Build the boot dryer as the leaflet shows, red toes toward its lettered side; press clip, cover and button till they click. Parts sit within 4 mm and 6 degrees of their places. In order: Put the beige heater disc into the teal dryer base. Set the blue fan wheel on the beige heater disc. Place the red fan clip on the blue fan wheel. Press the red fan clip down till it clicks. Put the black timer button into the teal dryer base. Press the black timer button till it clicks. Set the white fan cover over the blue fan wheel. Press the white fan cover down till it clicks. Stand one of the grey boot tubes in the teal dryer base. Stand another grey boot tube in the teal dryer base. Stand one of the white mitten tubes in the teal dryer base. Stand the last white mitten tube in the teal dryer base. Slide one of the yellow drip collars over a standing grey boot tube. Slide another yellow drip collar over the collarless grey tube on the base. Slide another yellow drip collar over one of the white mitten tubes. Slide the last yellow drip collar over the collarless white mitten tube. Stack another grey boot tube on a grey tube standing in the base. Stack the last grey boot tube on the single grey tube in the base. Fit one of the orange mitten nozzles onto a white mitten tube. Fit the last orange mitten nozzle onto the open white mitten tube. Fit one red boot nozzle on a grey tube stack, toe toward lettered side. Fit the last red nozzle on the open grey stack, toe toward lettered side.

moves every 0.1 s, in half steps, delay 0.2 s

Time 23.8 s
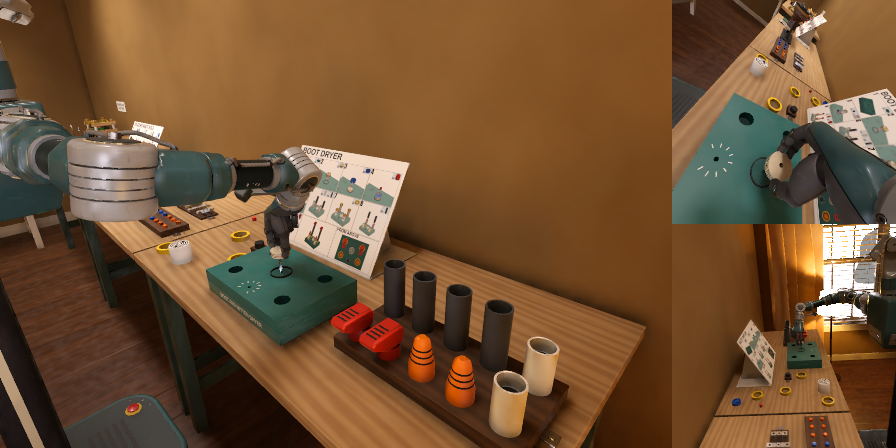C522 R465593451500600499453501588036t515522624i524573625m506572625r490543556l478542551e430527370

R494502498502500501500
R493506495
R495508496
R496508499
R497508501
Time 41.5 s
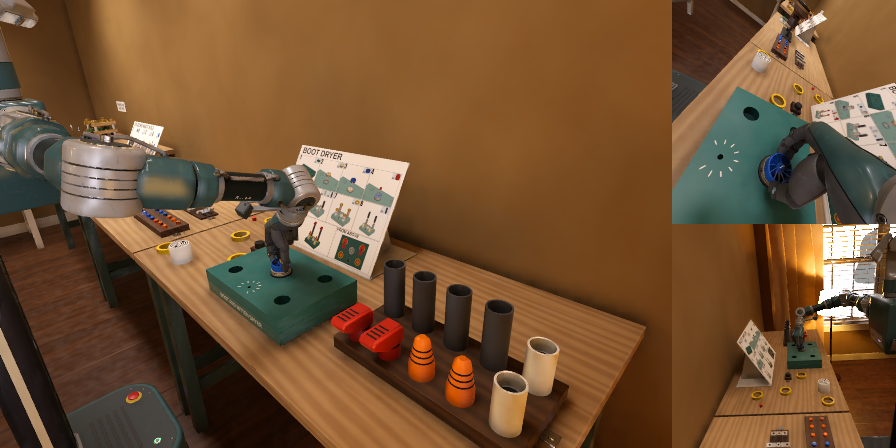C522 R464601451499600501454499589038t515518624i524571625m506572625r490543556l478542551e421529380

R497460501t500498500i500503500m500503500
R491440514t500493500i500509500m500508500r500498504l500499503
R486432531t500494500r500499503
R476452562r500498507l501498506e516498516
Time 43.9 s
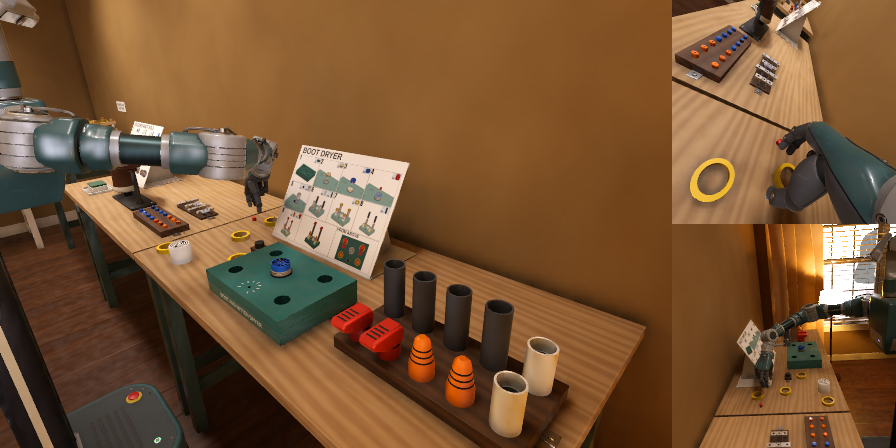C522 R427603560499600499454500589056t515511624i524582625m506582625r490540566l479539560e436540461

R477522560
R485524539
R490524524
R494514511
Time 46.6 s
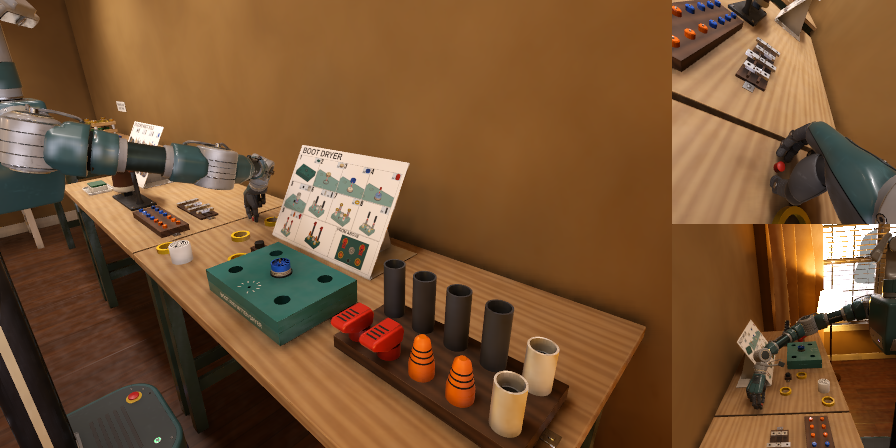C522 R422619575500600500454500589023t515528624i524566625m506565625r490540566l478539560e426550477

Rt500504500i500496500m500495500
Ri500496500m500495500
Rt500504500i500496500m500495500
Rt500504500i500496500m500495500
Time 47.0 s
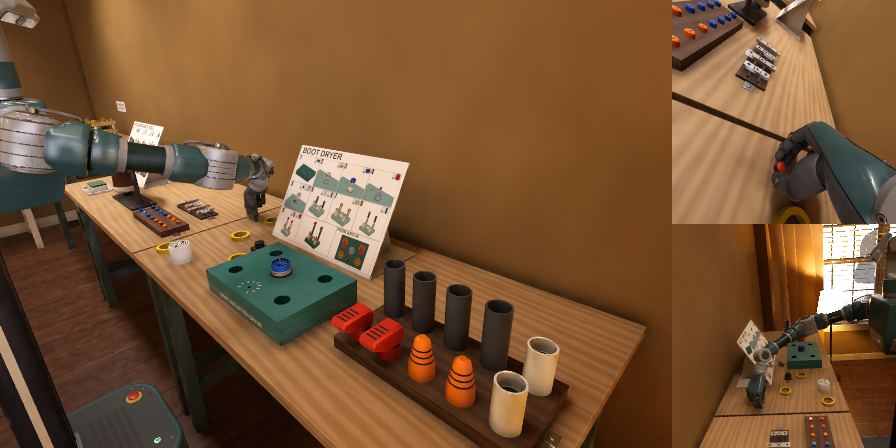C522 R422619575500600500454500589014t515532624i524562625m506559625r490540566l478539560e426550477

Rt500499500i500495500m500499500
R496496499i500495500m500501500
R499482496e507484498
R502466488t500507498i499500499m500496498
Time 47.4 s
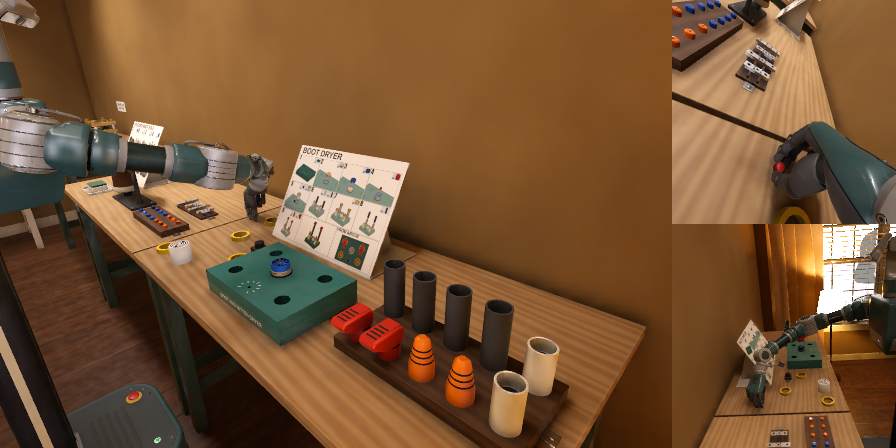C522 R422619575500600500454500589010t515532625i524557626m506557626r490540566l478539560e426550477

R509456465t501513497i499499499m500494498r500500497l501500497
R518460438t501508498i500500499m500496499
R526466418i500497499r500500497
R528474406t500507499i499496499m499495498r500500497l500500498
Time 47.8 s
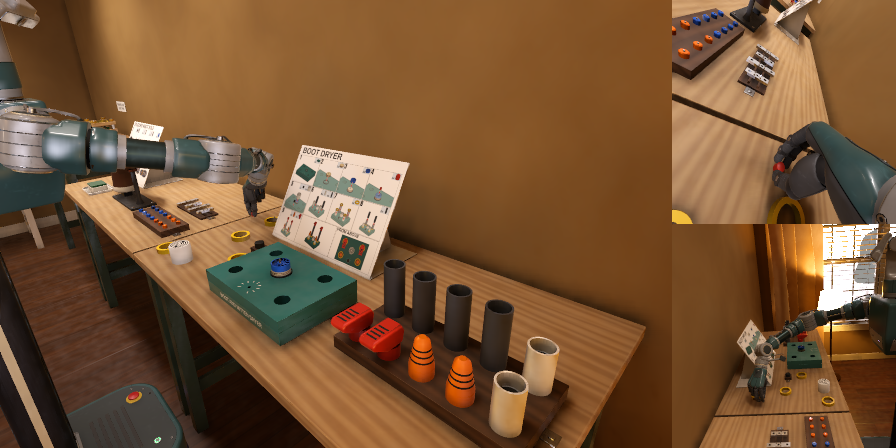C522 R423612570500600500454500589008t515534624i524557625m507556626r490540564l479539558e430546473

R530478400t500508498i499495498r500500497l500500498e531480405
R530480400t500510497m500494497r500500497l501501498
R531480403t500511496i499495498m500494497r500500497l501501498
R532482401l500501498
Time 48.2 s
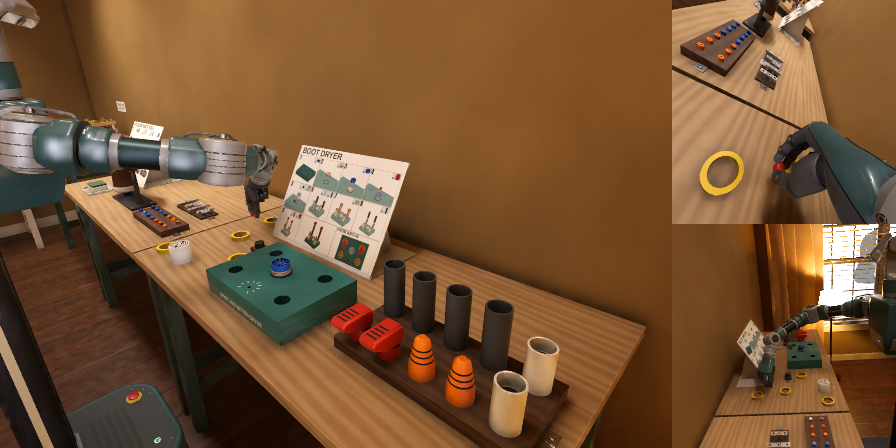C522 R430607550500600501454500589007t516534624i524556625m506556626r490540561l479539555e438542452

R530482400r500501498l500500498e503486406
R530480400r500501498l500501498e498482409
R531480403e491484409
R530482400e486486412
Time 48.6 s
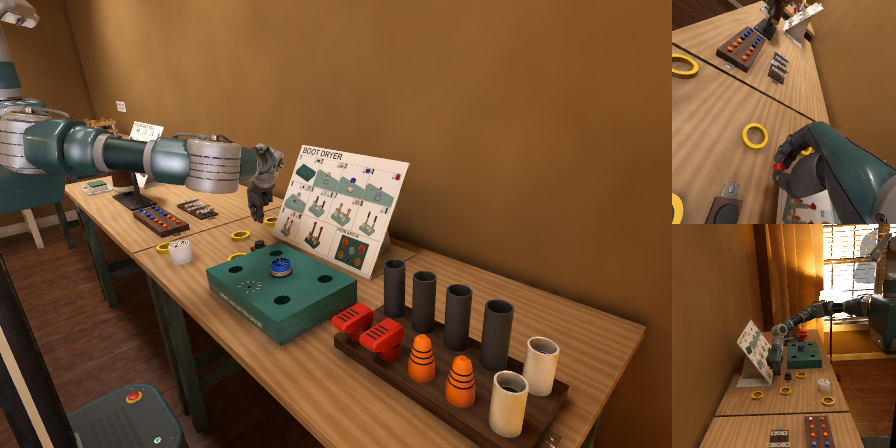C522 R437603528500600501454500589007t516534624i524557625m506556625r490541558l479540553e440539431

R530482400r499501499l500501499
R532480401
R531480403
R529480402r500502499
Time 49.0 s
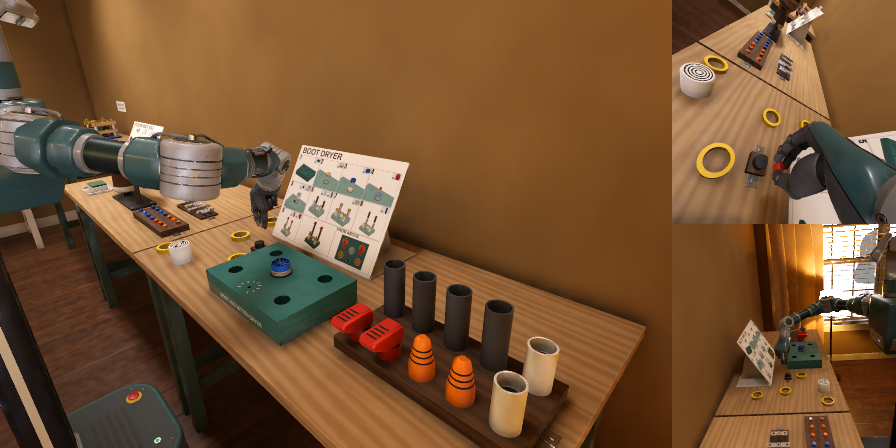C522 R446598504500600500454500589007t516534624i524557625m506556625r490542556l478542551e436535407

R530480400
R532480401
R532480401
R531482403
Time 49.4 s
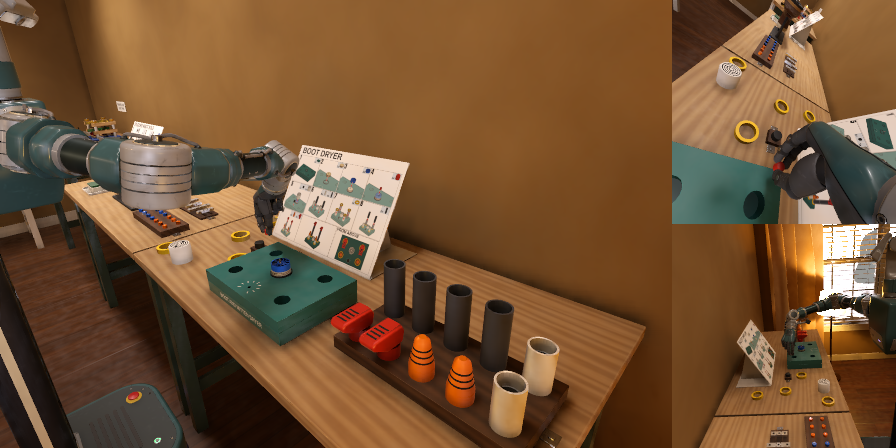C522 R453594482500600500454500589007t516534624i524557625m506556625r490543556l478542551e429531392

R530482407
R526486412
R523492423
R518500437
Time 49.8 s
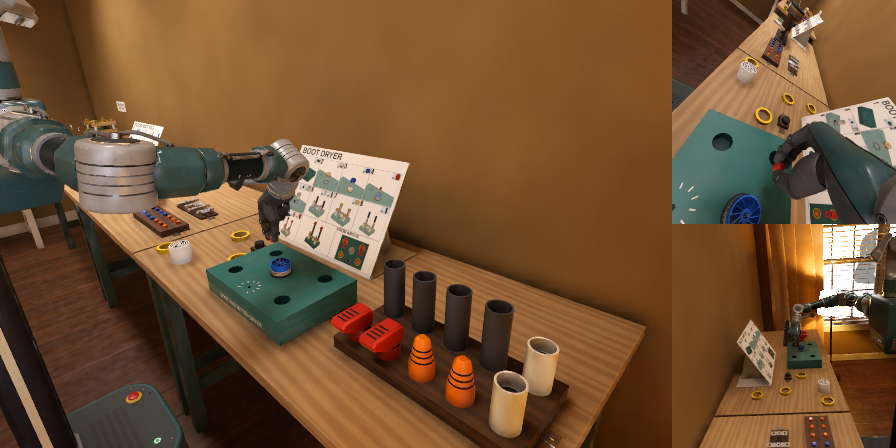C522 R459591464500600500454500589007t516534624i524557625m506556625r490543556l478542551e424529383

R514510456
R506516475
R501510490
hold
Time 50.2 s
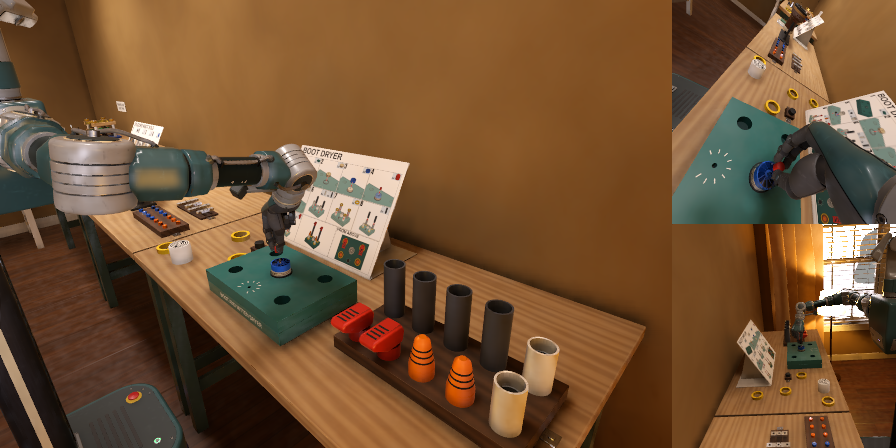C522 R463592452500600500454500589007t516534624i524557625m506556625r490543556l478542551e420527378

hold
hold
R498500499502500501500
R500502500508500502500
R500506500508500502500
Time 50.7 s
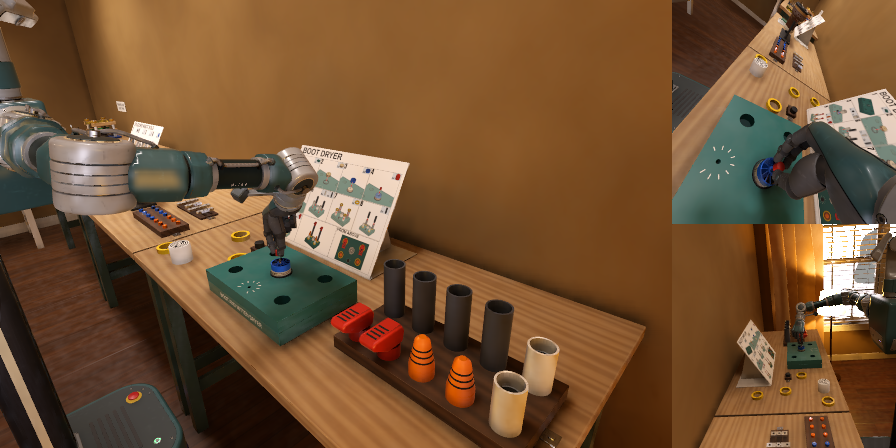C522 R464593451500600500454500589007t516534624i524557625m506556625r490543556l478542551e419527378

R497508501
R497508501t501510497m500493496
R497508501
R497508501
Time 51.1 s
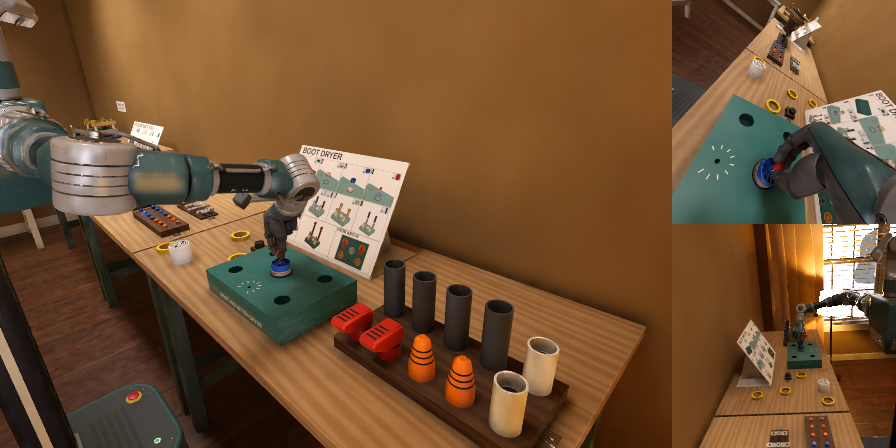C522 R464594451498600504454496589007t516534624i524557625m506556625r490543556l478542551e420527378

R498508499
R496508499
R496508501
R496506501
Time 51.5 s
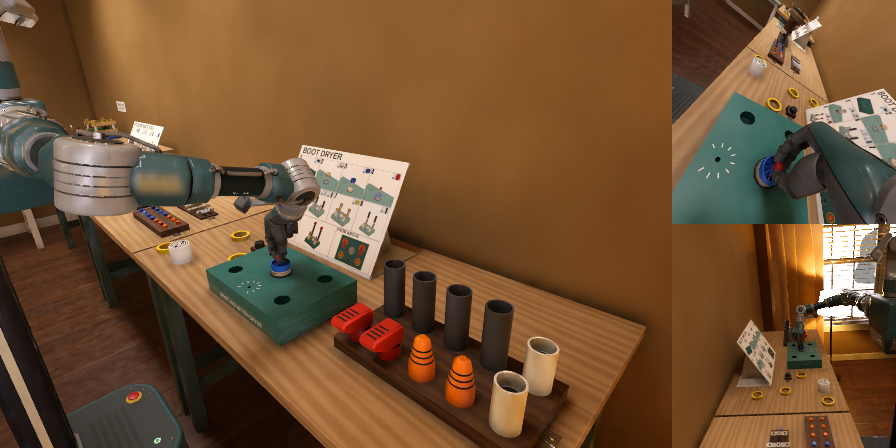C522 R464597451498600504454496589007t516534624i524557625m507555625r490543556l478542551e420528378

hold
R498502499
hold
hold
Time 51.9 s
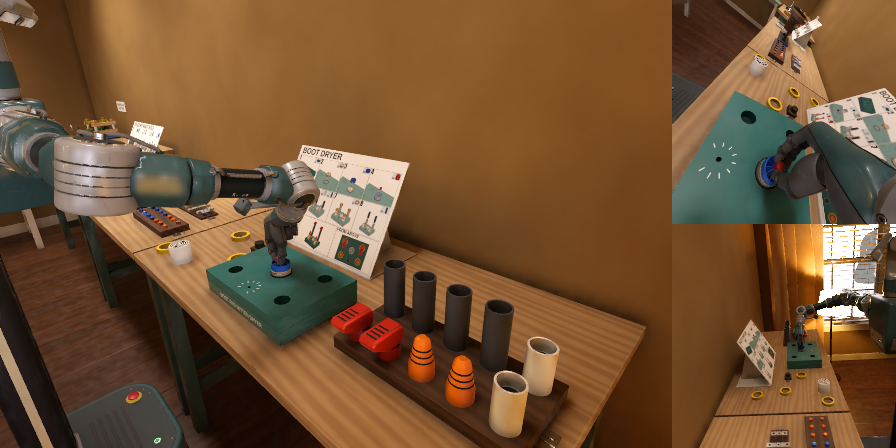C522 R464597451498600504454496589007t516534624i524556625m507555624r490543556l478542551e420528378

R498500499t500505499i499498499m499497499
R498498499t500499500i500500501m500499500
Ri500501500m500501500
Rt500499500i500501500m501502500
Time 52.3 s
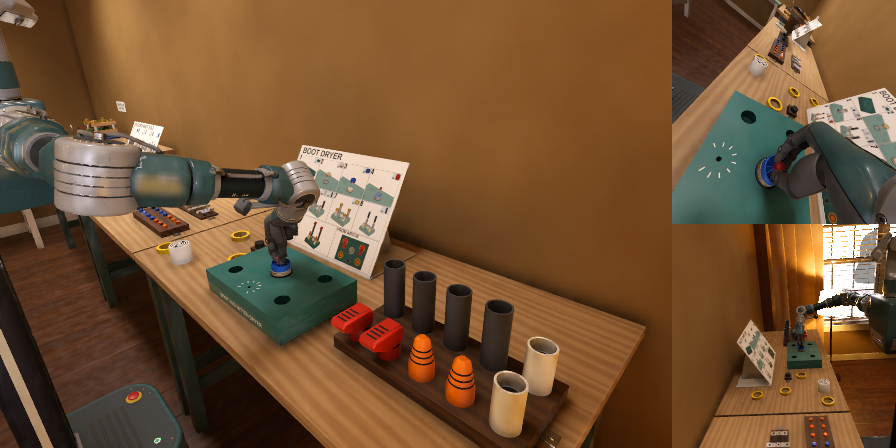C522 R464597451498600504454496589008t516533624i524557625m506555625r490543556l478542551e420528378

R496490501t500498500i500502500m500502500
R496480501498500499500t500497500i500503500m500503500
R497476501496500499500t500497500i500503500m500503500
R497480501t500499500i500504500m500505500r500498502l500499502
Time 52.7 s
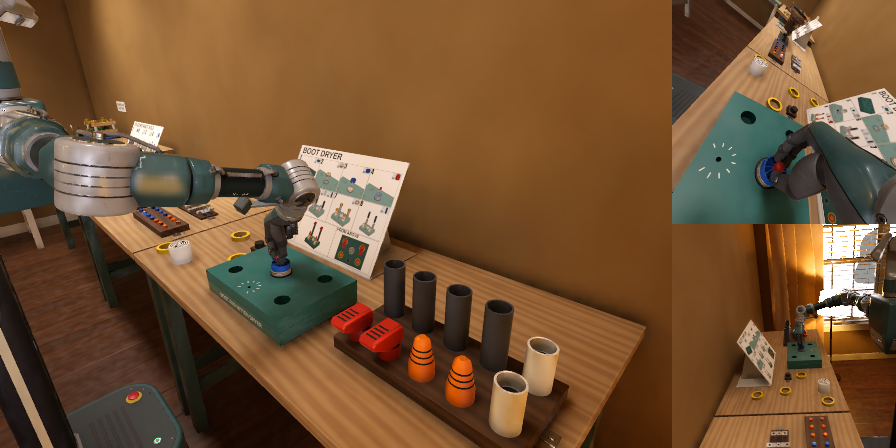C522 R464596451498600504454496589012t516531624i524559625m507558625r490543556l478542551e420528378

R497486503499500497500t499500500r500499504l500499503
R494492504497500497500r500498507l501498506
R490494511m500501500l500499504
R488496517498500499500r500500504l500500503
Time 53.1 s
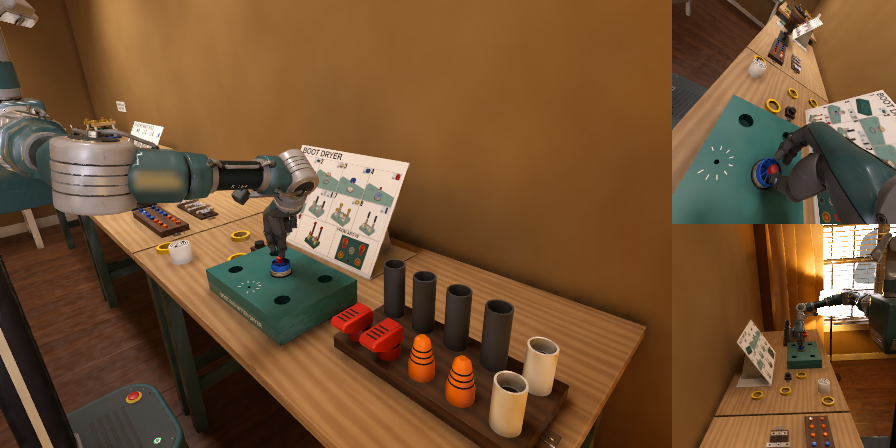C522 R464593451500600502454498589018t516529624i524563625m507563625r490542559l478541553e420527378

R489498515498500499500r500500502l500500502
R490500511r500500502
R494510506
R497520501m499501500r500500502l500500501
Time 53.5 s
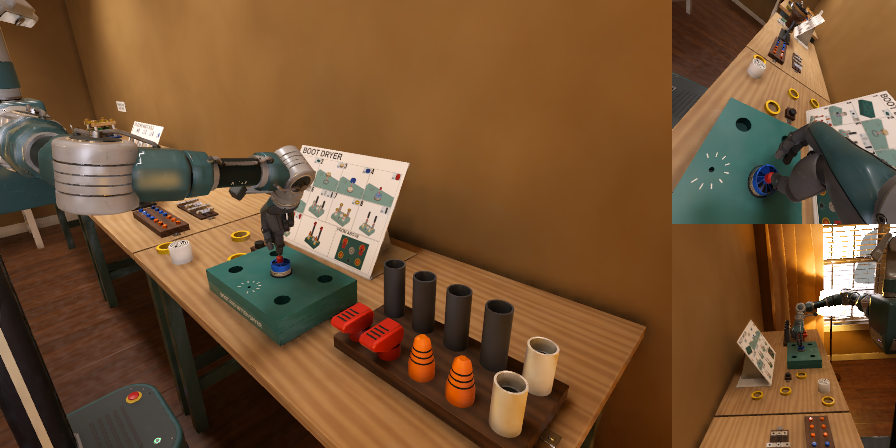C522 R462592454500600500454500589019t515529624i524563625m507563625r490541564l478540558e420527378

R498522499r500499501
R496528499
R496534501l501499501
R496540501t499500501
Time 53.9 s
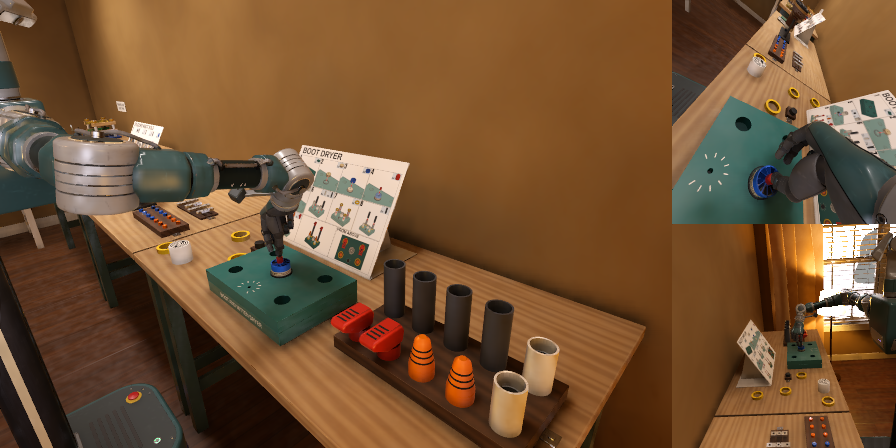C522 R462594454501600500455500589019t516530624i524563625m506564625r490540566l478540559e420528379

R497540501
hold
R497526501t499498502
R496510501t498497502
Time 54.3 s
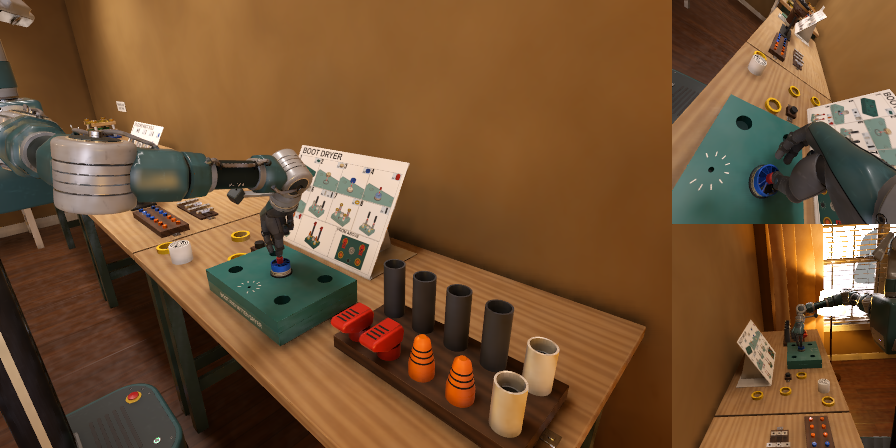C522 R462594454502600499455502589017t516532623i524563625m506564625r490540566l479539560e421528379

R495496503
R495484503t498496501
R496484501
Rt500500499
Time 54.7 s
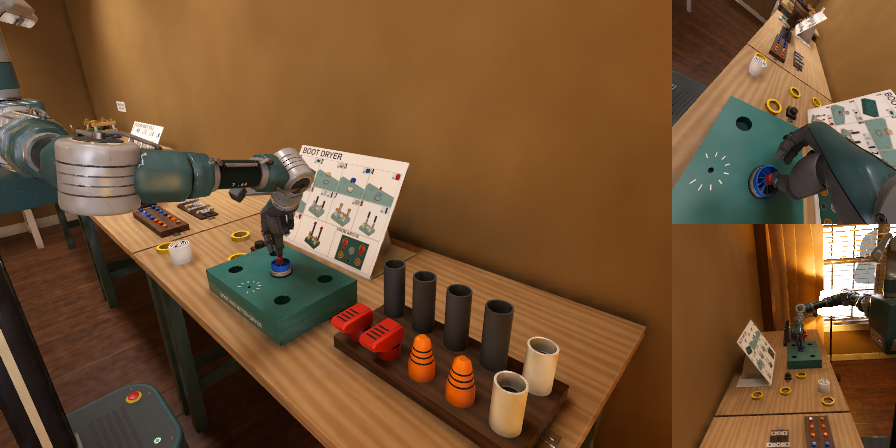C522 R462594455501600499454501589019t515530625i524563625m506564625r490540566l479539560e420528379

R496496501
hold
R497496501t501498500i500503500m500503500
R496482505t501492500i500509500m500508500
R492470512t500487500i500514500m500513500
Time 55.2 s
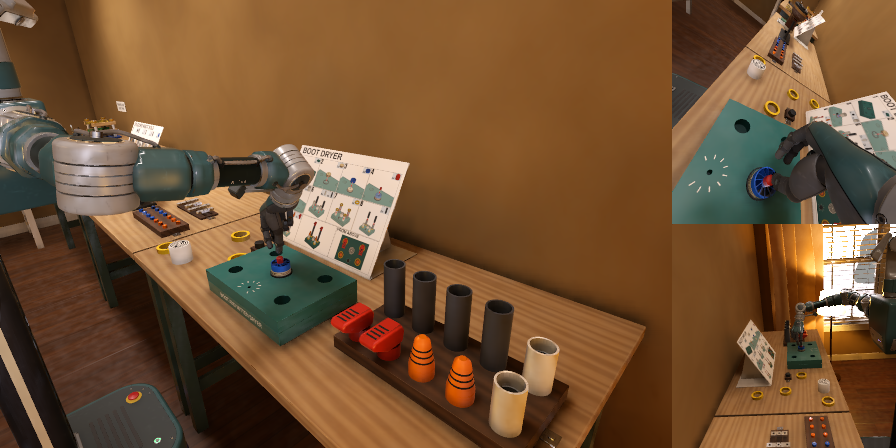C522 R462592455500600500454500589019t514529624i524563625m506564625r490540566l479539560e420528378

R481474538t500488500i500512500m500511500
R470488566t500493500
R464508585
R462522593
